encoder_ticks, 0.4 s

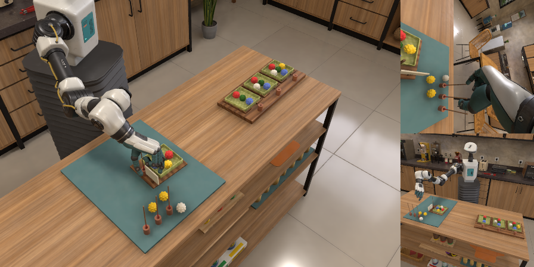R joints 66 38 64 37 -86 -54, 633 -557 199, 20 -36 -91, 87 49 0, 28, tips 15 17 124, 15 76 125, 7 43 74, -10 40 66, -21 39 59. Torso joints 256. Base. Camera 1029 -1195 1095, -24 66 -71, 94 34 0
2804,2482,2773,2465,1075,1436,28,15,17,124,15,76,125,7,43,74,-10,40,66,-21,39,59,256,0,0,2048

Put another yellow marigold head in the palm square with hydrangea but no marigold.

2795,2489,2765,2474,1088,1429,28,15,17,124,15,76,125,7,43,74,-10,41,66,-21,39,59,256,0,0,2048
